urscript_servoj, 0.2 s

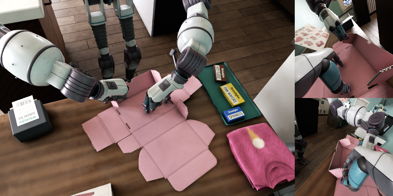R joints 67 51 -73 90 105 -65 -59, 608 -208 63, -14 -1 -99, 2 100 -1, 0, tips 23 46 133, 28 64 136, 9 54 85. L joints 49 17 -44 82 61 -73 -44, 679 -50 23, 1 0 -100, -16 99 0, 47, tips 20 -12 153, 20 -105 154, 9 -54 91. Torso joints 550. Base. Camera 1098 -326 835, -48 26 -84, 42 91 4
servoj([1.1709, 0.8885, -1.2739, 1.5713, 1.8284, -1.1361, -1.0332]) # right
rq_move(255) # right
set_thumb([0.023, 0.046, 0.133]) # right
set_index([0.028, 0.064, 0.136]) # right
set_middle([0.009, 0.054, 0.085]) # right
servoj([0.8546, 0.2901, -0.7600, 1.4293, 1.0717, -1.2688, -0.7713]) # left
rq_move(155) # left
set_thumb([0.020, -0.012, 0.153]) # left
set_index([0.020, -0.105, 0.154]) # left
set_middle([0.009, -0.054, 0.091]) # left
set_torso([0.550])
set_base([0.000, 0.000, 0.0000])

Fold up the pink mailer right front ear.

servoj([1.2103, 0.7962, -1.3045, 1.4080, 1.8737, -1.2286, -1.0527]) # right
set_thumb([0.026, 0.062, 0.125]) # right
set_index([0.031, 0.048, 0.126]) # right
set_middle([0.009, 0.054, 0.082]) # right
servoj([0.8483, 0.2873, -0.7607, 1.4108, 1.0790, -1.2592, -0.7926]) # left
set_thumb([0.022, -0.012, 0.154]) # left
set_index([0.021, -0.104, 0.154]) # left
set_torso([0.549])
set_base([0.000, 0.000, 0.0006])
